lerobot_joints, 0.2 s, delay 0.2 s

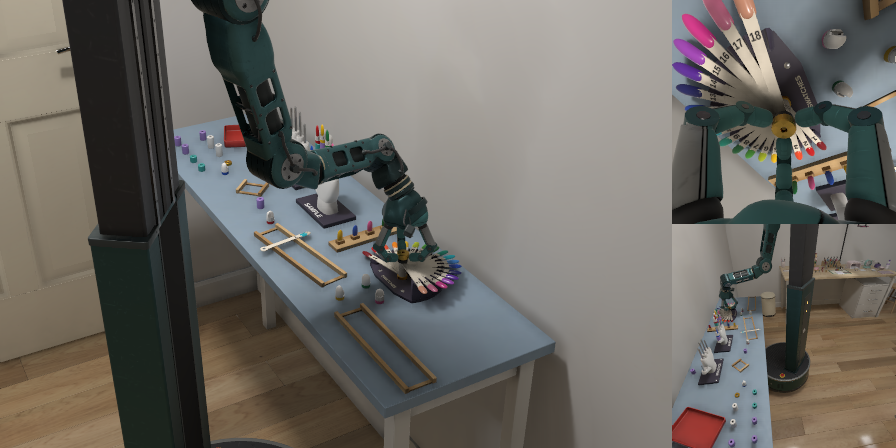R joints -50 8 74 -40 -72 -100, 358 232 835, -1 0 -100, -94 35 1, 28, tips 0 -23 136, 20 11 137, -19 11 136. Torso joints 837. Base. Camera 444 -1397 1870, -12 85 -50, 99 13 -1
{"j1.pos": -50.3, "j2.pos": 7.6, "j3.pos": 74.2, "j4.pos": -39.5, "j5.pos": -71.7, "j6.pos": -99.9, "grip.pos": 19, "thumb_x.pos": 0.0, "thumb_y.pos": -22.7, "thumb_z.pos": 136.3, "index_x.pos": 19.6, "index_y.pos": 11.3, "index_z.pos": 136.7, "middle_x.pos": -19.3, "middle_y.pos": 11.1, "middle_z.pos": 136.1, "t1.pos": 837.1, "forward.pos": 0.0, "left.pos": 0.0, "turn_left.pos": 0.0}

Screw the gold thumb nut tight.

{"j1.pos": -43.9, "j2.pos": 0.9, "j3.pos": 82.6, "j4.pos": -18.2, "j5.pos": -47.2, "j6.pos": -150.9, "grip.pos": 5, "thumb_x.pos": 0.0, "thumb_y.pos": -17.7, "thumb_z.pos": 136.3, "index_x.pos": 13.2, "index_y.pos": 7.5, "index_z.pos": 135.8, "middle_x.pos": -14.4, "middle_y.pos": 8.6, "middle_z.pos": 136.1, "t1.pos": 837.1, "forward.pos": -0.2, "left.pos": 0.0, "turn_left.pos": 0.0}
